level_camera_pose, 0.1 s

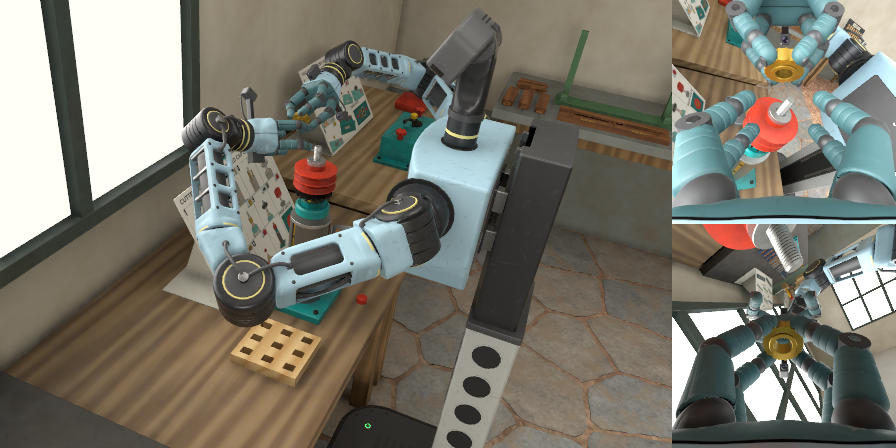R -16 495 1177, -37 34 -86, 73 -47 -50, 11, tips 20 -13 129, 19 13 129, -19 13 129, -19 -14 130. L -30 522 1133, 66 31 69, 73 -47 -49, 52, tips 19 34 131, 19 -34 131, -19 -34 131, -19 34 131. Base. Camera 954, 6 53 85, 99 -11 0
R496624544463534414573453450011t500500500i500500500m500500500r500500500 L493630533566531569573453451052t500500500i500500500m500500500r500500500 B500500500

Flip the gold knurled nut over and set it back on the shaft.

R496624545463534414573453450000t498515494i503473485m503472483r503530481 L495629538566531569573453451052
